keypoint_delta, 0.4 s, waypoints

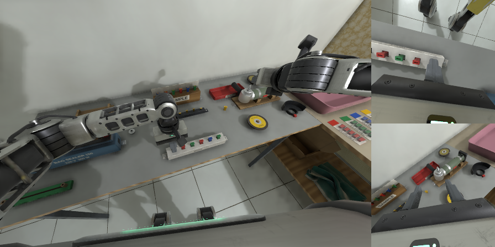R 282 254 393, 18 57 80, 97 0 -23, 60. L -47 455 227, 5 99 -16, -95 0 -31, 0. Base. Head -6 52. Camera 518, 0 79 62, 100 0 0

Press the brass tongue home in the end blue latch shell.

R500501502500500500500500500 L500501499496500498504500501 B500500500
